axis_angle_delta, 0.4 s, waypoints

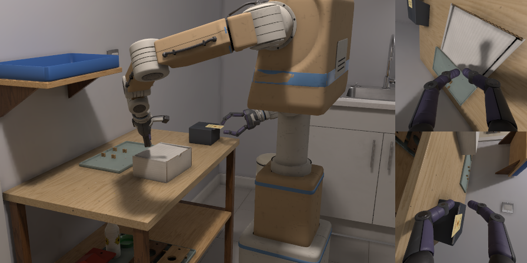R 395 -392 91, 76 58 -28, 23 16 96, 26, tips 0 -21 146, 0 21 147. L 505 51 137, 25 -61 -75, -42 63 -66, 4, tips 0 11 146, 0 -10 146. Base. Camera -294 1259 574, 43 -86 -27, -89 -45 0

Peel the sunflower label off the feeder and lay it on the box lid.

right position: 0.2 -5.1 -0.3; rotation: 0.73 0.64 -0.24 9.4; thumb: 0.0 0.0 0.0; index: 0.0 0.0 0.0
left position: 0.1 0.6 0.2; rotation: 0.32 -0.43 -0.84 10.5; gripper: 0.5; thumb: 0.0 0.1 0.0; index: 0.0 0.0 0.0
base: 0.0 0.0 0.0
